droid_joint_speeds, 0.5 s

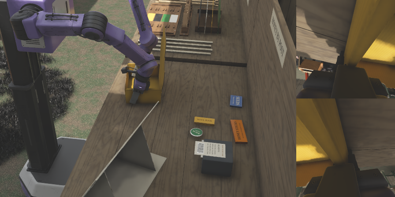R joints 99 6 33 74 -22 -68 48, 468 -111 21, -32 -3 -95, 14 -99 -2, 18. L joints 102 15 34 85 -27 -62 62, 433 128 22, -34 -5 -94, 14 -99 0, 13. Torso joints 813. Base. Camera 750 -1527 1011, -12 82 -56, 99 15 0

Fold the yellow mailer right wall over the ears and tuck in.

[0.13, 0.02, 0.00, 0.12, 0.03, -0.02, 0.05, 0.90, 0.01, 0.00, 0.00, 0.03, -0.01, 0.02, 0.01, 0.92, 0.001, 0.000, 0.000, 0.002]
